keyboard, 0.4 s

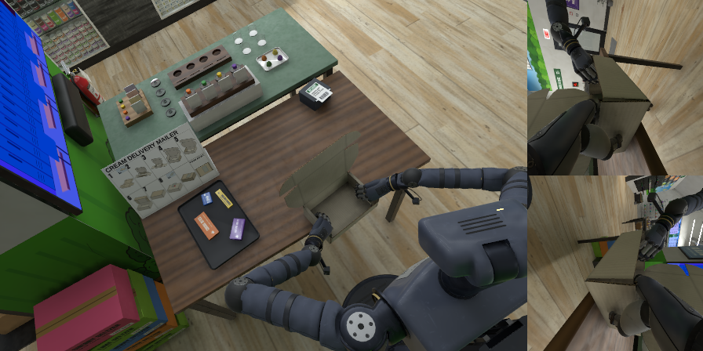R 176 1277 588, -40 74 54, -81 -1 -59, 7, tips 12 40 122, 21 61 124, 4 62 124, -13 62 121, -27 63 110. L -31 1269 447, -35 74 57, -83 3 -56, 8, tips 15 -41 122, 21 -63 124, 4 -65 123, -13 -65 121, -28 -68 109. Base. Camera 2111, -17 86 48, 98 19 0

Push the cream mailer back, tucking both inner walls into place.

R> d1 r5 s7 e1 x7 L> a3 s4 x8 middle 0 1 0 ring 1 2 0
